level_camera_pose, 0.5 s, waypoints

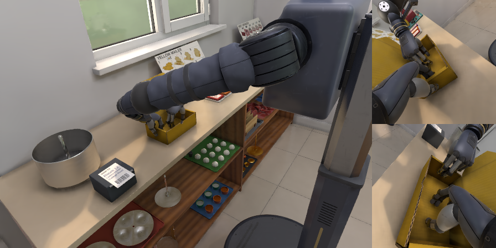R -91 636 1040, 0 100 -2, -78 -1 -62, 38, tips 15 20 124, 23 73 126, 6 73 125, -10 40 66, -21 39 59. L -184 608 924, 3 100 2, -65 3 -76, 4, tips 15 -48 123, 23 -67 125, 6 -67 124, -11 -43 56, -22 -42 51. Base. Camera 1433, -4 52 85, 100 8 0
R477659510500600498422499438038t500500500i500500500m500500500r500500500l500500500 L454652481503600502435503424004t500500500i500500500m500500500r500500500l500500500 B500500500

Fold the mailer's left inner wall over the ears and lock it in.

R478646511501600498422500438040t499499501l500501499 L454652481503600502435504424007t500503500i500498500m500498500l501501499
